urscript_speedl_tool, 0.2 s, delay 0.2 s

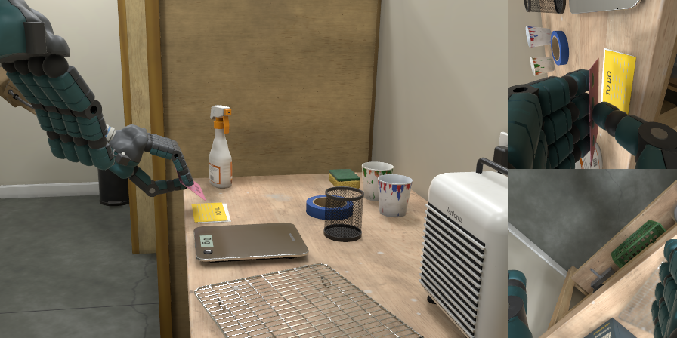R -274 162 618, 0 100 0, 61 0 80, 156, tips 0 -96 181, 43 93 184, 14 93 184, -14 93 184, -43 93 184. L -170 368 1246, 84 52 17, -51 85 -11, 0, tips 0 13 179, 43 -9 183, 14 -9 183, -14 -9 183, -43 -9 183. Camera 463, 0 27 96, 100 0 0

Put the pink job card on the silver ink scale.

speedl(in_tool([-0.003, 0.003, 0.002, 0.00, 0.00, 0.00]), a=5) # right
rq_move(0) # right
set_thumb([0.000, 0.000, 0.000]) # right
set_index([0.000, 0.000, 0.000]) # right
set_middle([0.000, 0.000, 0.000]) # right
set_ring([0.000, 0.000, 0.000]) # right
set_little([0.000, 0.000, 0.000]) # right
speedl(in_tool([0.199, -0.104, 0.068, -0.28, 0.04, 0.06]), a=5) # left
rq_move(255) # left
set_thumb([0.000, 0.000, 0.000]) # left
set_index([0.000, 0.000, 0.000]) # left
set_middle([0.000, 0.000, 0.000]) # left
set_ring([0.000, 0.000, 0.000]) # left
set_little([0.000, 0.000, 0.000]) # left
